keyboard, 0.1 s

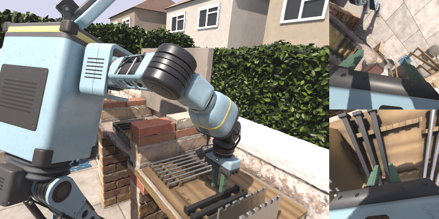R 205 425 598, -1 100 0, -53 0 85, 26. L -564 106 1220, 0 100 0, -91 0 41, 110. Base. Camera 506, 1 26 97, 100 -5 0

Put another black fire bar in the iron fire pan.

R> f3
